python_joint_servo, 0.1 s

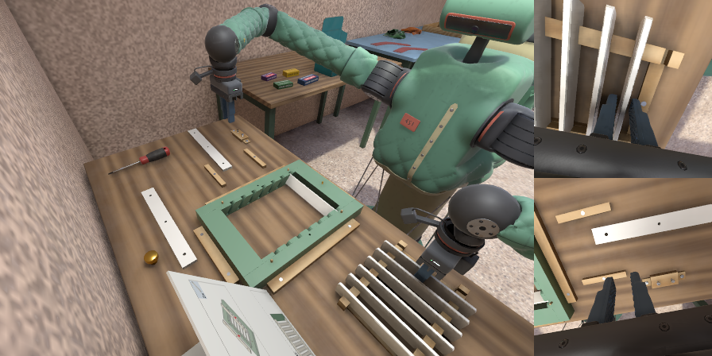R joints 123 59 -112 110 -72 91 -138, 703 -341 158, 0 1 -100, 10 -99 -1, 22. L joints 103 68 -98 134 96 -90 -19, 550 296 32, 0 0 -100, -99 -10 0, 19. Torso joints 464. Camera 990 320 532, -42 -62 -67, -84 54 3
right.servo_j([2.154, 1.033, -1.957, 1.923, -1.257, 1.580, -2.407])
right.gripper.move(0.022)
left.servo_j([1.798, 1.195, -1.704, 2.335, 1.680, -1.570, -0.336])
left.gripper.move(0.019)
torso.move(0.464)

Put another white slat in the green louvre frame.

left.gripper.move(0.000)
